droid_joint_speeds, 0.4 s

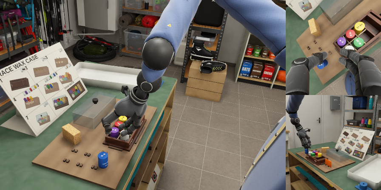R joints 119 11 -114 129 -65 -14 -39, 628 76 121, 43 9 -90, -38 -89 -27, 36, tips 0 -30 177, 15 29 178, -15 28 178. Torso joints 615. Camera 146 590 687, 51 -70 -51, -79 -61 6

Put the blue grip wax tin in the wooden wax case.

[-0.06, -0.33, 0.11, -0.45, -0.08, 0.63, -0.17, 0.76, 0.000, -0.003, 0.000, 0.000, 0.000, 0.000, 0.000, 0.000, 0.000, -0.001]
